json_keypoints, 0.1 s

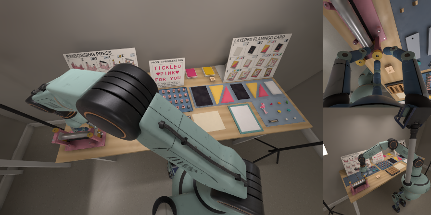R 283 538 133, -1 0 -100, 56 -83 0, 34, tips 0 -25 146, 21 13 147, -21 13 147. Base. Camera 37 201 694, 47 -7 -88, -14 -99 0
{"arm": {"points": [284.6, 538.3, 253.4, 268.1, 560.2, 133.5, 298.1, 515.5, 133.3], "thumb": [0.0, -25.2, 146.4], "index": [21.5, 12.5, 146.6], "middle": [-21.4, 12.5, 146.5]}, "base": [0.0, 0.0, 0.000]}

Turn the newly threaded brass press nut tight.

{"arm": {"points": [285.1, 538.6, 253.4, 268.8, 560.0, 133.5, 298.1, 516.4, 133.2], "thumb": [0.0, -23.3, 146.4], "index": [19.6, 11.0, 146.5], "middle": [-19.4, 11.0, 146.5]}}
